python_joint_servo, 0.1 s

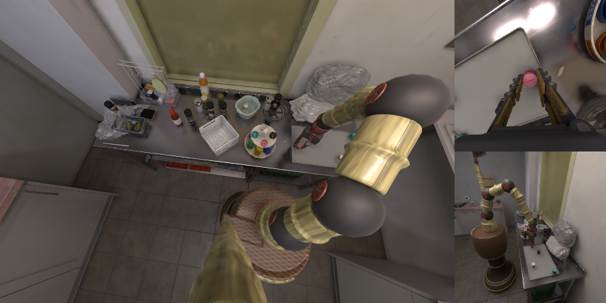R joints 15 19 41 94 1 26 0, 524 -130 50, 0 0 -100, 27 96 0, 32. Torso joints 262. Base. Camera 32 205 928, 34 10 -93, 27 -96 0
arm.servo_j([0.261, 0.325, 0.717, 1.641, 0.012, 0.451, 0.006])
arm.gripper.move(0.032)
torso.move(0.262)
base.move(0.000, 0.000, 0.000)

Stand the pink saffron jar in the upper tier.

arm.servo_j([0.258, 0.285, 0.699, 1.663, 0.008, 0.489, 0.012])
arm.gripper.move(0.026)
